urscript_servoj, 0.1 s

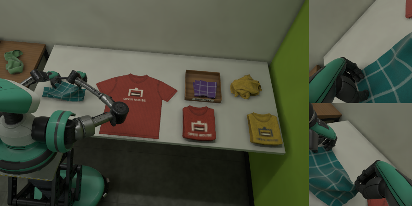R joints 68 49 -64 119 44 -79 54, 506 -109 913, 0 1 -100, 98 18 0, 0, tips 15 44 124, 22 53 126, 4 49 125, -13 47 121, -28 49 109. L joints 49 30 -51 98 29 -71 35, 566 77 816, 1 0 -100, -97 26 -1, 28, tips 15 -22 125, 21 -65 125, 4 -65 125, -13 -66 122, -27 -68 109. Torso joints 229. Base. Camera -512 -664 2262, 57 4 -82, 10 -99 2
servoj([1.1864, 0.8472, -1.1169, 2.0779, 0.7746, -1.3766, 0.9426]) # right
rq_move(255) # right
set_thumb([0.015, 0.044, 0.124]) # right
set_index([0.022, 0.053, 0.126]) # right
set_middle([0.004, 0.049, 0.125]) # right
set_ring([-0.013, 0.047, 0.121]) # right
set_little([-0.028, 0.049, 0.109]) # right
servoj([0.8521, 0.5267, -0.8837, 1.7155, 0.5063, -1.2358, 0.6083]) # left
rq_move(180) # left
set_thumb([0.015, -0.022, 0.125]) # left
set_index([0.021, -0.065, 0.125]) # left
set_middle([0.004, -0.065, 0.125]) # left
set_ring([-0.013, -0.066, 0.122]) # left
set_little([-0.027, -0.068, 0.109]) # left
set_torso([0.229])
set_base([0.000, 0.000, 0.0000])

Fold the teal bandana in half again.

servoj([1.1871, 0.8456, -1.1169, 2.0747, 0.7752, -1.3760, 0.9411]) # right
set_thumb([0.020, 0.080, 0.102]) # right
set_index([0.019, 0.029, 0.114]) # right
set_middle([0.005, 0.037, 0.118]) # right
set_little([-0.028, 0.050, 0.109]) # right
servoj([0.8460, 0.5277, -0.8864, 1.7111, 0.4996, -1.2241, 0.6094]) # left
rq_move(206) # left
set_thumb([0.015, -0.028, 0.125]) # left
set_index([0.021, -0.060, 0.125]) # left
set_middle([0.004, -0.060, 0.125]) # left
set_ring([-0.013, -0.061, 0.122]) # left
set_little([-0.027, -0.064, 0.109]) # left
